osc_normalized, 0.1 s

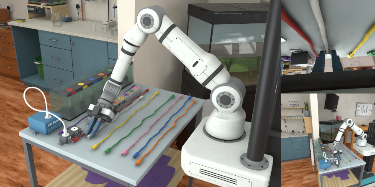R 613 208 17, 0 75 -66, -100 -1 -1, 14. Camera -60 984 671, 44 -79 -42, -87 -50 2

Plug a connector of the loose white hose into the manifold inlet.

[0.000, -0.008, 0.071, -0.038, -0.005, 0.014, 0.99]
